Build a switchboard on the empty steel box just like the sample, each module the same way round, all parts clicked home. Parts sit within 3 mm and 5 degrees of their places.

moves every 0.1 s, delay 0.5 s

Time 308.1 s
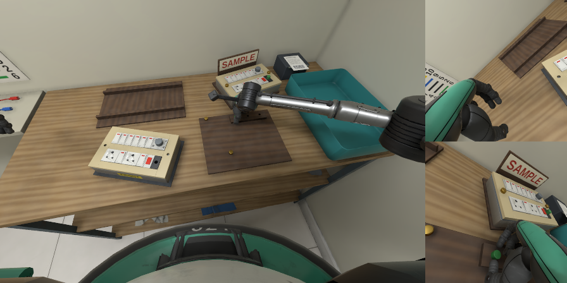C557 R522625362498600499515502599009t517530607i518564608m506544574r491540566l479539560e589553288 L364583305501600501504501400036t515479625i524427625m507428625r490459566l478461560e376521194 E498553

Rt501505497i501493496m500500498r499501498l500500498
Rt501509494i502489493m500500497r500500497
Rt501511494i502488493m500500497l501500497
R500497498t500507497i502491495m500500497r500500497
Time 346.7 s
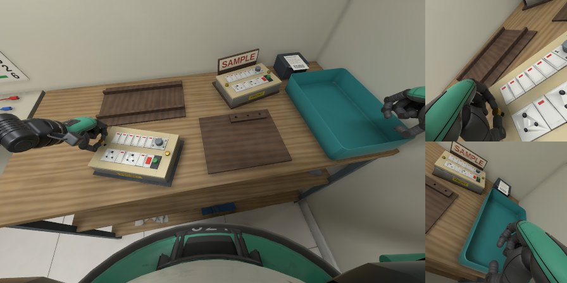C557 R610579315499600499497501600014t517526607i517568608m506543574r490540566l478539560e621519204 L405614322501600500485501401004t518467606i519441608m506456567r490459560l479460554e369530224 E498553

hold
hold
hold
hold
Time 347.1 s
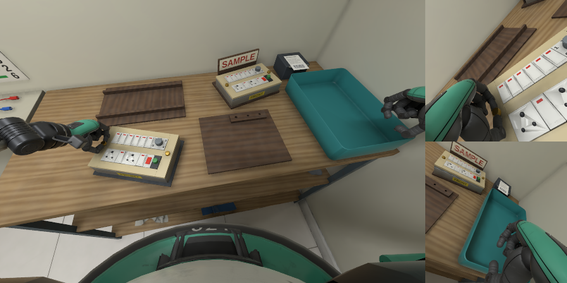C557 R610579314499600499497501600014t517526607i517568608m506543574r490540566l478539560e621519204 L405618322501600500485501401004t518467606i519441608m506456567r490459560l479460554e369531226 E498553

L501502498
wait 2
Lt501499499i500503498r500499499
Lt500499500i500501500r500500499
Lt500501500i500499500r500501500
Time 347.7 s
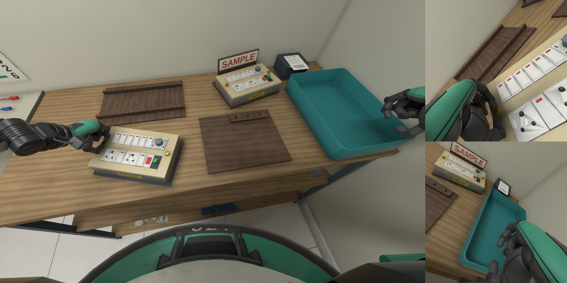C557 R610579315499600499497501600014t517526607i517568608m506543574r490540566l478539560e621519204 L405618322501600500485501401004t518467606i519442608m506456567r490459560l479460554e369531226 E498553

L500502498r500501501
Lt500502500i500498500
Lt500503500i500497500
Lt499507501i499492500m500500501r500500501l500500501
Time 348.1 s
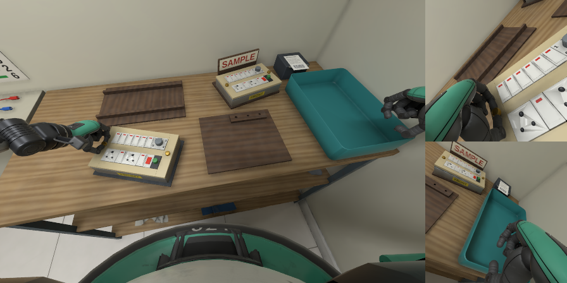C557 R610579315499600499497501600014t517526607i517568608m506543574r490540566l478539560e621519204 L405618322501600500485501401004t518467606i518442608m506456567r490458559l479460554e369531226 E498553

Lt499508500i499490500m500500504r500500502l500501503
Lt499508500i498491500m500500505r500500503l500501504
Lm500500505r500499503l500501504
Lt500500501i499498501m500500504r500500504l501500503
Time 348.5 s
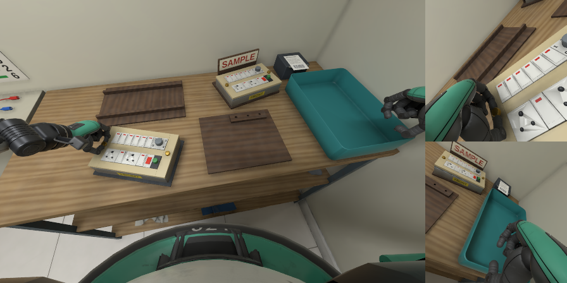C557 R610579315499600499497501600014t517526607i517568608m506543574r490540566l478539560e621519204 L405618322501600501485501401005t518468606i519441608m506456567r490459560l479460554e369531226 E498553

L500500499t500498500i500502500m500500502
L500498499t500496500i500503500m500500498r500500499l501499498
L500493499t500497499r499500497
L500489497t500497499i500503499m500500497
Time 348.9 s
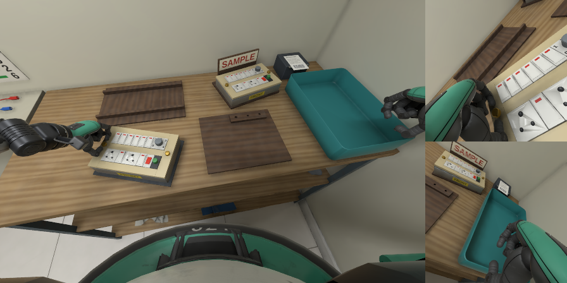C557 R610579315499600499497501600014t517526607i517568608m506543574r490540566l478539560e621519204 L405618322501600500485500401019t517477606i517431607m506456571r490459562l478461557e369531226 E498553

L499491488t500500501i500500501m500500503r500501503l500501503
L498497481t500501500i500501500m500500503r500500503l500501503
L498504484t500501501i500499501r500500502l500500502
L500509492r500500501
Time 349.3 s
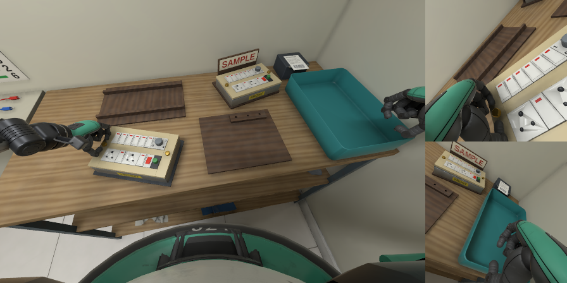C557 R610579315499600499497501600014t517526607i517568608m506543574r490540566l478539560e621519204 L405618322501600500485500401017t517475606i517432607m506456573r491459565l479461559e369531226 E498553

L500511497
L500511499
L500514498
L500516497
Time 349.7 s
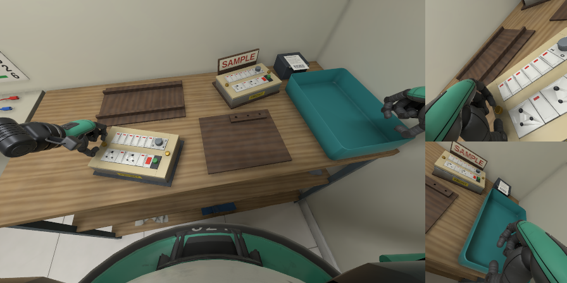C557 R610579315499600499497501600014t517526607i517568608m506543574r490540566l478539560e621519204 L405615318501600501485501401014t517474606i517433607m506457574r490460566l479461559e369528221 E498553

L500516495498500501500i499496504
hold
L500514495i498495507
hold
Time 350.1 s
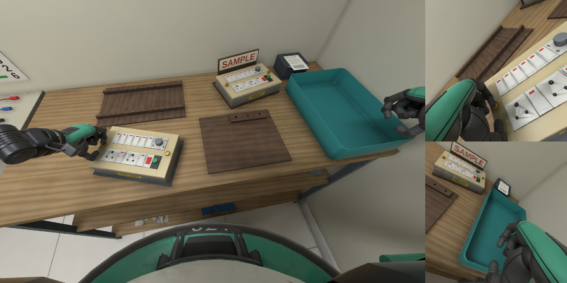C557 R610579315499600499497501600014t517526607i517568608m506543574r490540566l478539560e621519204 L405617318501600502485502401014t517474607i518435605m506457574r490460566l479461559e369529222 E498553

L500513495t500504500i498490508
L500506495t499509501i496482508
L500496495t497514506i495472512
L500481498t498515512i497464516
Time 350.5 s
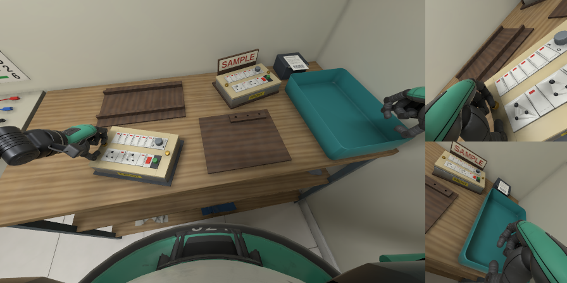C557 R610579315499600499497501600014t517526607i517568608m506543574r490540566l478539560e621519204 L404618318501600503485503401013t517474607i518435603m506456574r490460566l479461559e369529223 E498553

L499467500t499514515i499473515
L500459500i501496507
L500459498i501510503
L502464498i500510501e499503501
L505470499500499500500i500506500e499507506
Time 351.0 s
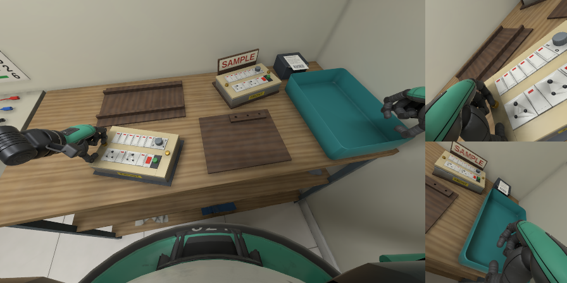C557 R610579315499600499497501600014t517526607i517568608m506543574r490540566l478539560e621519204 L405616317501600502485502401026t516482609i516427609m506456574r490460566l479461559e369528221 E498553

L509475502500496500500
L515480504500494500500t499500499
L522487507500491500500
L527494507500490500500
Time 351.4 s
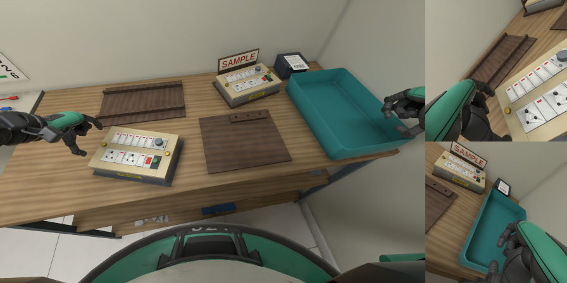C557 R610579314499600499497501600014t517526607i517568608m506543574r490540566l478539560e621519204 L405601317500600500485500401051t515496624i515405624m506456574r490460566l479461559e370524215 E498553

L524498506500491500500t501500500
L518500504500493500500
L509501502
hold
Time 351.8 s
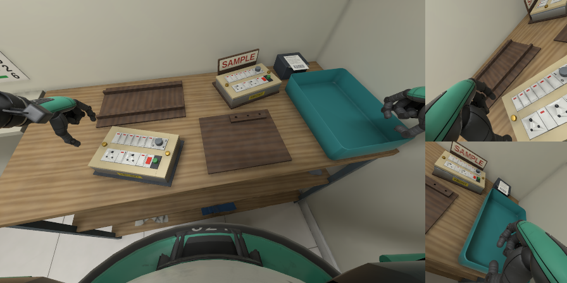C557 R610579315499600499497501600014t517526607i517568608m506543574r490540566l478539560e622519204 L410589319500600501492501400048t514496623i515411624m506456574r490460566l479461559e370526217 E498553

hold
hold
L500501498
hold
